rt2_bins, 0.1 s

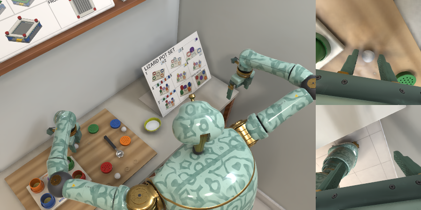R 305 -458 185, -1 1 -100, 0 -100 -1, 110. L 589 306 28, 0 0 -100, 73 -68 0, 44. Base. Camera -231 405 1199, 52 -37 -77, -58 -81 0

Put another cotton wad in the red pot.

0 128 128 128 128 128 128 0 128 128 128 128 128 128 197 128 128 128
